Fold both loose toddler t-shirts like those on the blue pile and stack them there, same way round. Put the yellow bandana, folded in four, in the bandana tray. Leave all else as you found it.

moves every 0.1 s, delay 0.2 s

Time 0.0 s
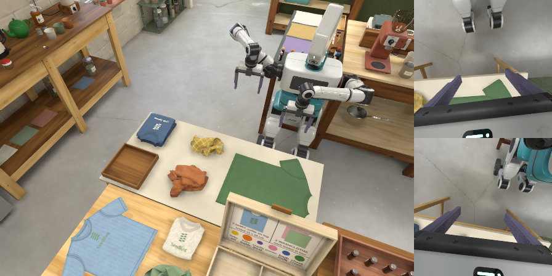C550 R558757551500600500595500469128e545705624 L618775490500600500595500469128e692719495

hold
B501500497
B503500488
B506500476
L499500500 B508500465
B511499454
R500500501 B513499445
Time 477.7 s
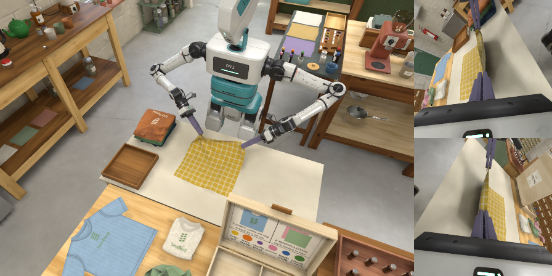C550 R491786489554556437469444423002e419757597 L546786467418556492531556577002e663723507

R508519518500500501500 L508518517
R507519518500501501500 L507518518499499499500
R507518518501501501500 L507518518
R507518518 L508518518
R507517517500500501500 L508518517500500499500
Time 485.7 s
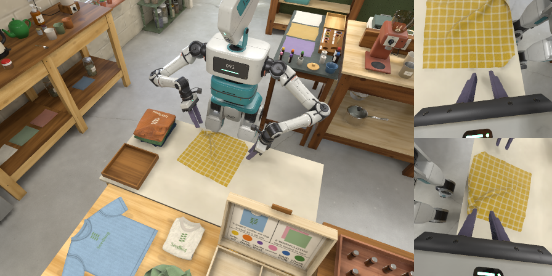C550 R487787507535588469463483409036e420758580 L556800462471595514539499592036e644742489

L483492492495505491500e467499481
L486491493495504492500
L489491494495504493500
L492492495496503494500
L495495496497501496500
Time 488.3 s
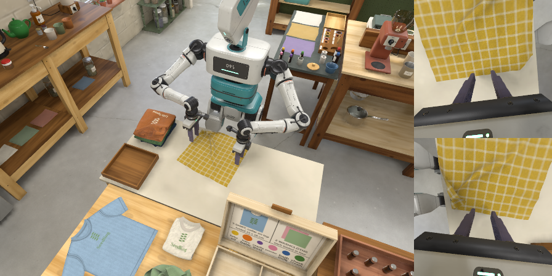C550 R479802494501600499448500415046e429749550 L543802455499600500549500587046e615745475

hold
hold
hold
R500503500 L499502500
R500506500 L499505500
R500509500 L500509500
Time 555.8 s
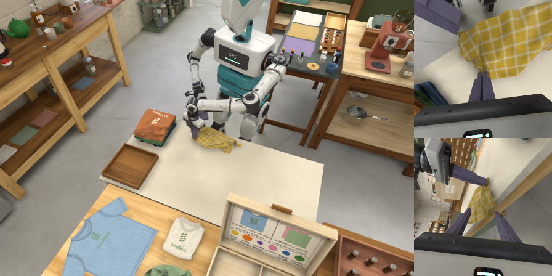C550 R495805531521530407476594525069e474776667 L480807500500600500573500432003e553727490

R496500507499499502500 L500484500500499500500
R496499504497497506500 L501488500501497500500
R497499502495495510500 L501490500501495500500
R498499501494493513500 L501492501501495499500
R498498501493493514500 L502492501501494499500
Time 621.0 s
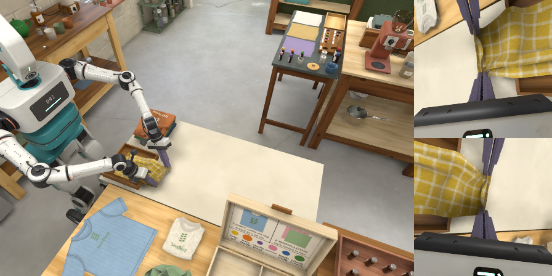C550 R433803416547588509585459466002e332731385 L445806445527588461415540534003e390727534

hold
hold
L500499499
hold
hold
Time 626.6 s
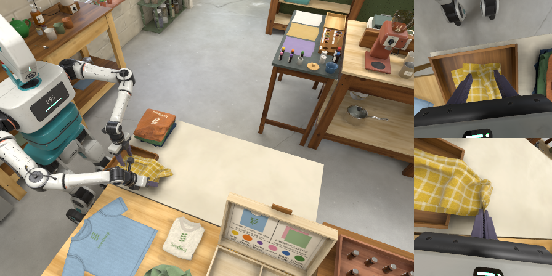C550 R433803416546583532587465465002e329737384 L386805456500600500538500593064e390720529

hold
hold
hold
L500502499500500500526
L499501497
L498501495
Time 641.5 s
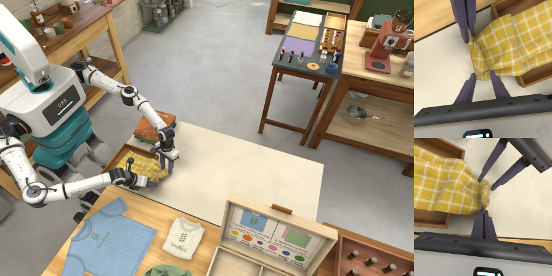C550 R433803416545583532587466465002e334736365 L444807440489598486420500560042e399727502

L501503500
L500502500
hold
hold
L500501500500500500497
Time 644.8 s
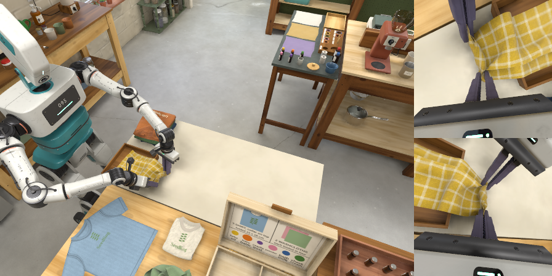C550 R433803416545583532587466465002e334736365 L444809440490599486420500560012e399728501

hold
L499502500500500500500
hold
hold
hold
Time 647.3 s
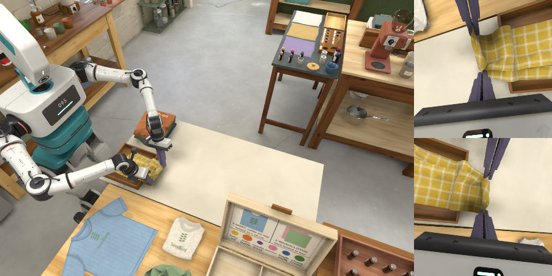C550 R428795416530594518591478464002e341727369 L439800444507595469410520539003e407722532

R489483503 L490484508500500499500
R488483503500500499500 L490483509
R488483504 L490483509501500499500
R488483504 L490484509
R488483505499500500500 L490484509501500499500
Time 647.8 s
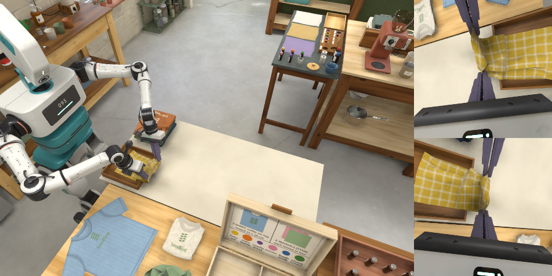C550 R422787418530594516591477464002e339722367 L433790447510594467410523536003e407717541

R487483505499501499500 L490484508
R487483505 L490484508
R487483504 L489484508501500499500e498487509
R487483505500500500500e495489495 L489484508
R486483505e495489496 L489484508
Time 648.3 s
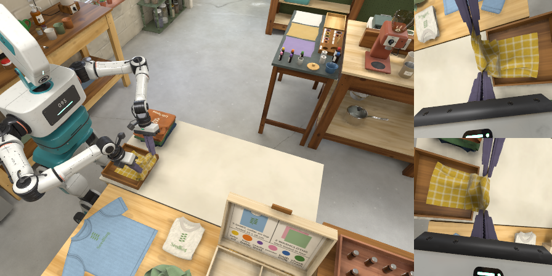C550 R416777422531594515590476464002e337718364 L427781450512593467410524536003e407712546

R486482506499500499500 L489484508501499499500
R487484505 L489485508
R487483505 L489484508500500500500
R486483505 L488484508
R486483505 L488484508
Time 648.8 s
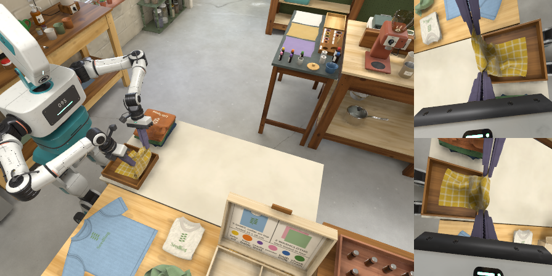C550 R409768425533593515590474464002e335713362 L420772454514593466410526536003e406706551

R486484505 L488484508
R485484505 L488484508
R485483506 L488484508
R485484506 L487485509
R485484505 L487485508
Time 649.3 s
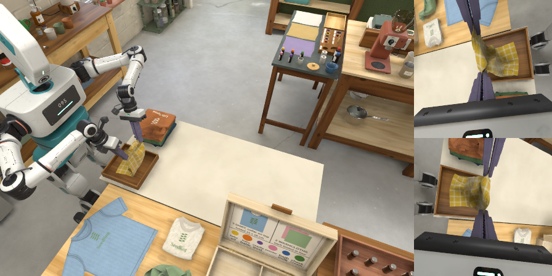C550 R401759429533593515590474464002e333709361 L412763457513593466410526536003e404702555

R486484505 L487484508
R485484505 L487484508
R485484505 L487485508
R484484505 L487485508
R485484505 L487485508
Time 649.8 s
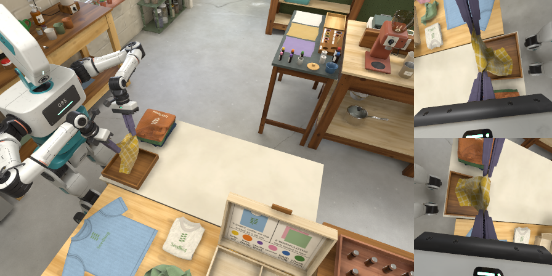C550 R393751432533593515590474464002e332704361 L404755461513593466410526536003e402698558

R484485506 L486485509
R484485506 L486485508
R484485506 L486486508
R484485505 L486486508
R484485506 L485486508
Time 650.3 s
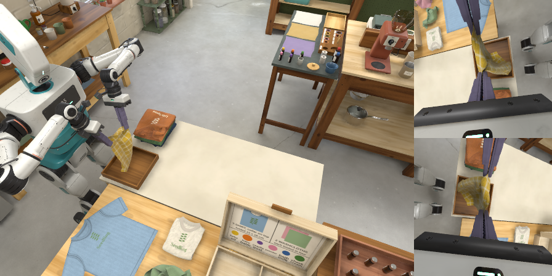C550 R385743436533593515590474464002e331699361 L396746464513593466410526536003e400694561

R483485506 L485485509
R483485506e496487501 L485486508
R483486505e495487501 L485486508
R483486506 L485486508
R483487506 L485487508
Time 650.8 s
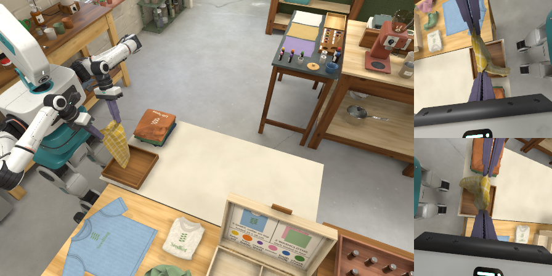C550 R376735440533593515590474464002e330694362 L388739468513593466410526535003e398689562

R486490504 L487490507
R489493502 L491493505
R494496501 L496497503
L499499502
hold
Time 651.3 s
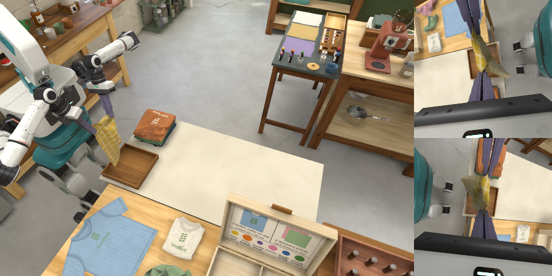C550 R369730442533593515590474464002e329689363 L381733470513593466410526535003e397686563

hold
hold
hold
hold
hold
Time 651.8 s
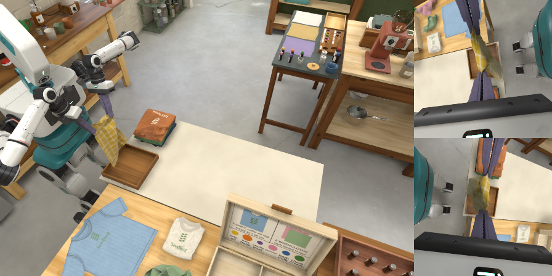C550 R369729442532593515590475464002e329689363 L381733471513593466410526535003e397686563

hold
hold
hold
hold
hold
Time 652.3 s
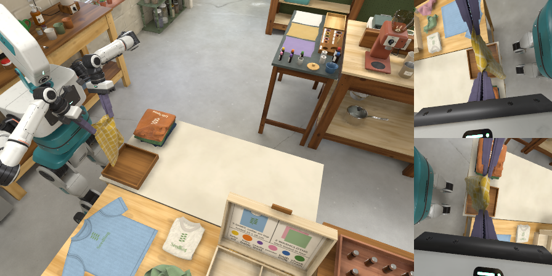C550 R369729442532593515590475464002e329689363 L381733471513593466410526535003e397686563

hold
hold
hold
hold
hold
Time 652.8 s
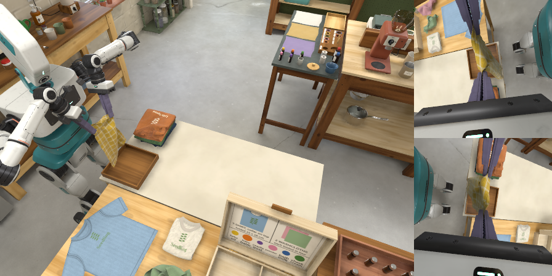C550 R369729442532593515590475464002e329689363 L381733471513593466410526535003e397685563

hold
hold
hold
hold
R499497499 L501499501
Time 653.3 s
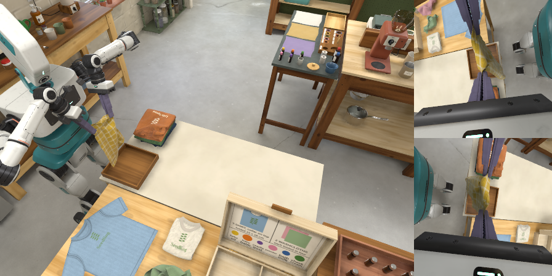C550 R369729442532593515590475464002e329689363 L381733471513593466410526535003e397685563

R498494500501500501500 L500498501502500501500
R496491501501500503500 L498497502502500502500
R495489502501500503500 L495498502502501503500e499496499
R492490504501499503500 L493499504502501503500
R490493504501500503500 L490499505503500503500
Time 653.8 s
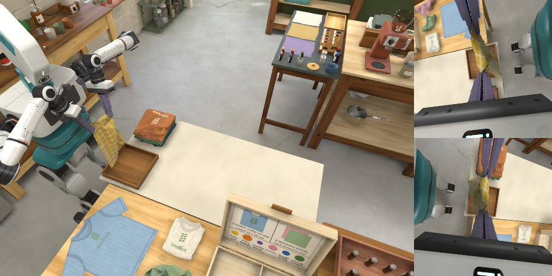C550 R368727443530594516590477464002e329688363 L380733471511594467410523536003e397685563

R488495504501500503500 L489500505
R487497504501500502500 L489501506502500501500
R488498505501500501500 L489502506502500501500
R488498505501500501500 L489502506
R490498503 L491501505502501501500
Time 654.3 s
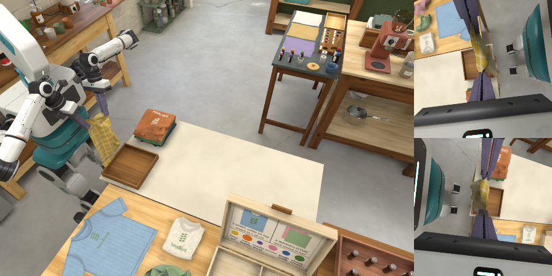C550 R363724445526595517591481464002e329685365 L374732472508594468409520536003e396683562

R492498502 L493501504
hold
R498499500 L499501502
L500501502
hold
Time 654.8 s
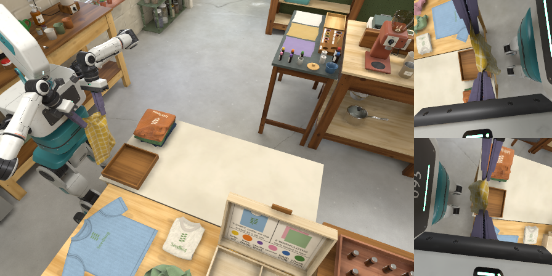C550 R359724447525595517591482463002e329684365 L370733474506595469409518537003e396683563

hold
hold
hold
hold
hold
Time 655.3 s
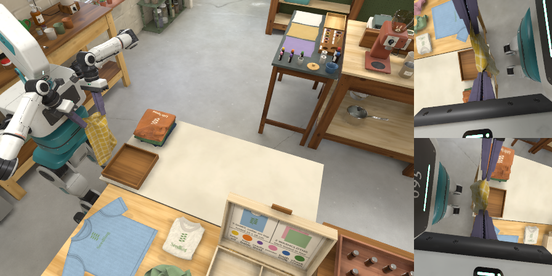C550 R359724447525595517591482463002e329684365 L370733474506595469409518537003e396683563

hold
hold
hold
hold
hold
hold
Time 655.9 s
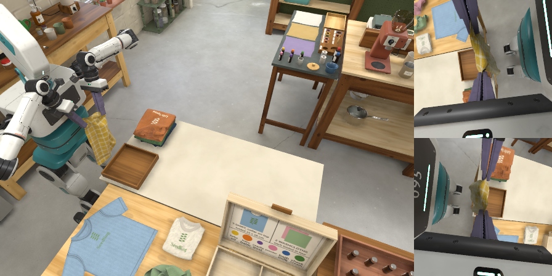C550 R359724447525595517591482463002e329684365 L370733474506595469409518537003e396683563

hold
hold
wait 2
R496498501501500502500 L498501504502500501500
R492499504501500503500 L494502506502500503500
R489501507502500504500 L490503509503500504500
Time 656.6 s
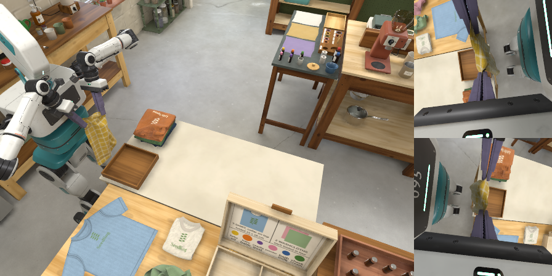C550 R359724447525595517591482463002e329684365 L370733474506595469409518537003e396683563

R486502508503500505500 L487505511504500505500
R486506507503500506500 L487508510504500506500
R489509506503499506500 L490511508504501506500
R494513503502499505500 L496515505503501505500
R498515500 L499518503e501505501
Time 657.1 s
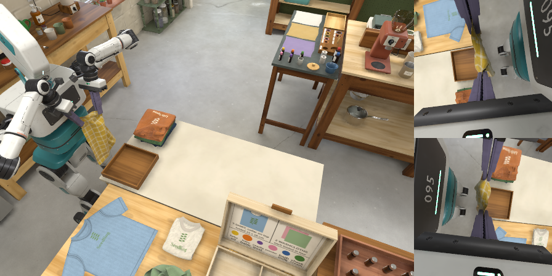C550 R353726451518596521592491463002e330684366 L364734478499596471407510536003e396684564

R499516499 L501518502e501504500
R499516499 L501518501502500500500
R500516499 L501518501
R500517499501500501500 L501518502
R500516499 L502518502
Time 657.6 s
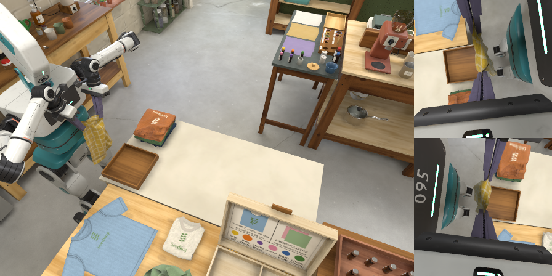C550 R352734452514597522593495463002e332689365 L363743478494596473407505537003e397688565

R500516499e498507496 L502519501
R500516499 L502519501
R501516499 L502518501
R502516498 L504518500
R505515497500500499500 L507517499501500499500
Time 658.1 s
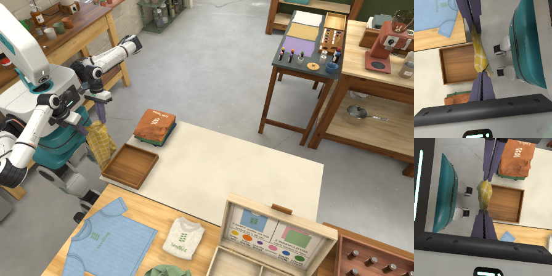C550 R352743451513597523593496463002e332694364 L363751478494596473407504537003e399692564

R508513495 L510515498
R511510494499500498500 L512513497500500498500
R512509494 L514511496
R513508494500500498500 L515510496501500498500
R514507493500500498500 L516510496501500498500
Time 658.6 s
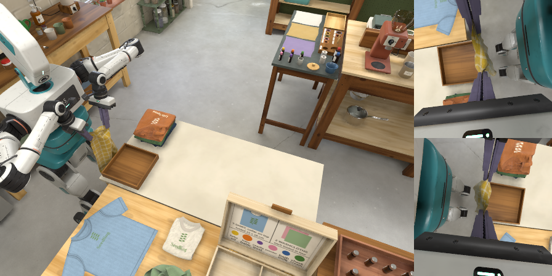C550 R355751450514597522593495463002e333699362 L366760477495596473407505537003e400697564

R514507493499500498500 L516509495501501497500
R515506493499500498500 L516508496500500497500e500500498
R516506493499500497500 L516507496500500497500
R516505492499500497500 L516506495500500497500
R515504492500500497500 L516506495500500497500
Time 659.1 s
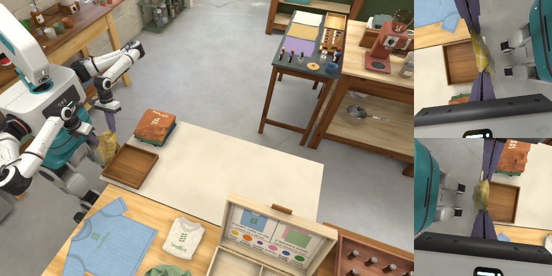C550 R364756447517596520593491463002e332702361 L374765474498596472408509537003e401699564

R516504493500500497500 L516506496500500497500
R516504493499500497500 L516505496500500497500
R516504493499500497500 L516505496500500497500
R516504492499500496500e497501498 L515505496500500497500
R516504492e498500499 L515505495499500497500
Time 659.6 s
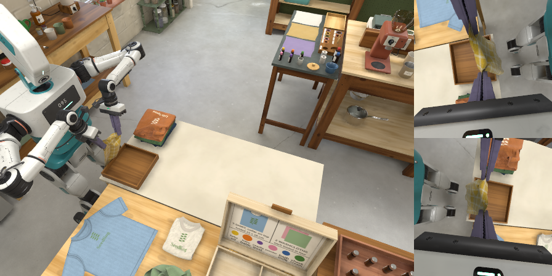C550 R372759443522596519592486464002e332705361 L382767471503595470408515536003e401701563

R516504493499500497500 L515506495499500497500
R516505493499500497500 L516507496500500497500
R516506493499500496500 L516506496500500497500
R516506492 L515506495500500497500
R515507493500500497500 L515507496500500497500
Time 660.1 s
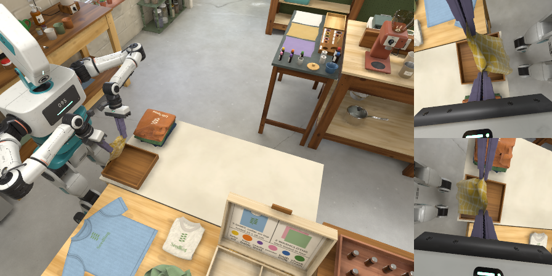C550 R381762440527595517591480464002e332706360 L390769468508594467409520536003e402703563

R515507493500500497500 L515508496500500497500
R516507493499500497500 L515508496500500497500
R516507493499500497500 L515508495499500497500
R515508493499500496500 L515509496499501497500
R514508493 L514508496500501497500
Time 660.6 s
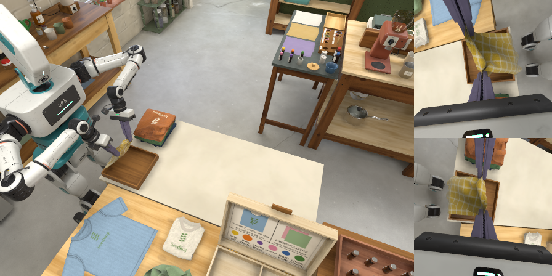C550 R389765437531594517590476464002e332709360 L396772465512593465410525536003e402705562

R514508493499500497500 L514508496500500497500
R512506494499500497500 L512508497
R509505496 L509506498500500498500
hold
hold
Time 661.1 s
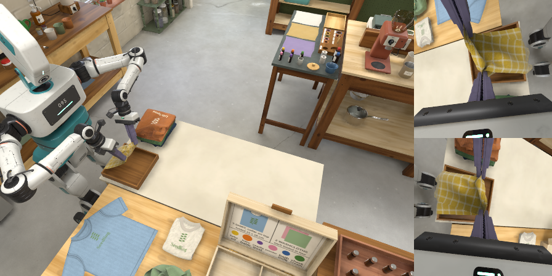C550 R397770434536592515589471465002e332712360 L403776462516592463411530535003e403708561

hold
hold
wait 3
R503501498 L504502500
R506502497 L507503499
R508504496 L509504498
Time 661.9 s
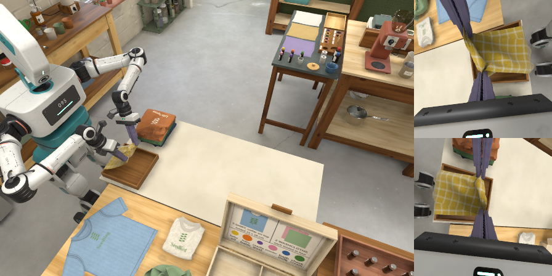C550 R398771433537592515589470465002e332712360 L404777462517591463412531535003e403708561

R510505495 L511505497
R511505494 L512506497
R511506494500500499500 L512506497
R511506494 L512505497
R511506495 L511505497
